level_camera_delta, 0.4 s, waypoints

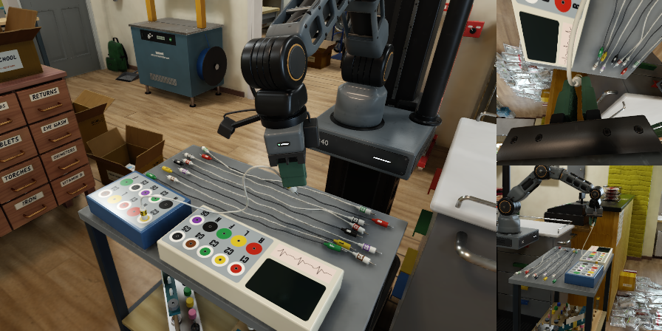R 78 309 463, 22 98 -3, 16 -1 99, 11. Base. Camera 1372, 0 53 85, 100 -1 0

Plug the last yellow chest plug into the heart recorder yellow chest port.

R428527481502476544497
